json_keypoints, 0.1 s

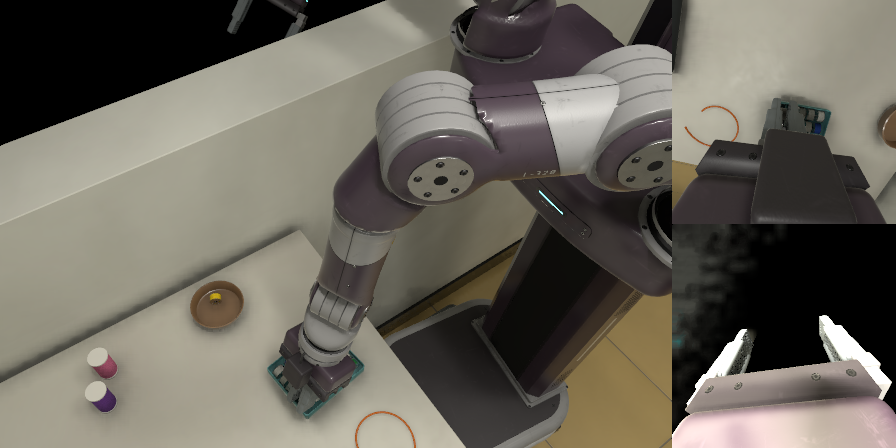R 306 -543 213, 64 23 -73, 62 -71 32, 94. L 483 68 53, 32 10 -94, 28 -96 -1, 11. Camera 563 338 856, -26 -54 -80, -90 43 1
{"right": {"points": [228.7, -570.5, 300.5, 270.0, -502.2, 194.4, 341.1, -583.5, 230.9]}, "left": {"points": [445.0, 56.0, 166.6, 487.5, 52.9, 53.4, 479.0, 82.6, 53.6]}}

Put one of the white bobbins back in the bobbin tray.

{"right": {"points": [228.7, -570.7, 300.4, 270.1, -502.2, 194.3, 341.1, -583.6, 230.8]}, "left": {"points": [444.8, 55.3, 160.2, 487.2, 53.8, 47.0, 479.6, 80.9, 47.4]}}
